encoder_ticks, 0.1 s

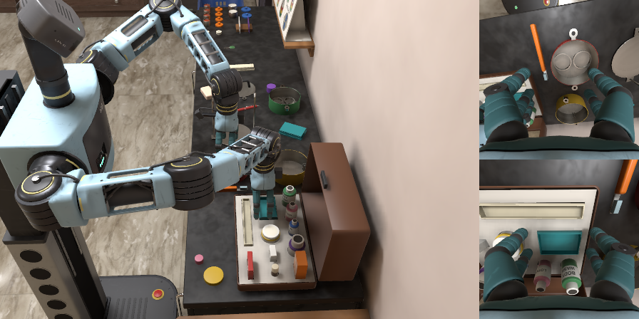R joints 95 0 -115 64 106 -70 -31, 520 25 68, 1 0 -100, 0 100 0, 90, tips 18 -53 131, 19 52 131, -19 53 131, -19 -53 131. L joints 121 46 -126 115 -76 70 142, 427 181 143, 0 0 -100, 14 99 0, 83, tips 19 50 131, 19 -50 131, -19 -50 131, -19 50 131. Torso joints 709. Base. Camera 421 -831 1013, 3 74 -68, 100 -4 0
3133,2049,736,2771,3258,1256,1699,90,18,-53,131,19,52,131,-19,53,131,-19,-53,131,3420,2569,614,3361,1183,2842,3669,83,19,50,131,19,-50,131,-19,-50,131,-19,50,131,709,0,0,2048

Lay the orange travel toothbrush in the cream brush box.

3220,2116,738,3002,3230,1278,1851,91,18,-54,131,19,54,131,-19,53,131,-19,-53,131,3419,2569,613,3362,1182,2841,3670,84,19,50,131,19,-50,131,-19,-50,131,-19,50,131,710,0,0,2048
